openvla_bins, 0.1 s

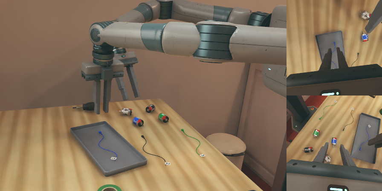R -46 0 1130, 29 96 -4, -74 20 -64, 46. L -142 46 1000, -9 91 40, 86 -14 49, 20. Camera 506, 6 -94 -35

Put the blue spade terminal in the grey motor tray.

128 128 128 128 128 128 91 129 124 126 128 128 128 39
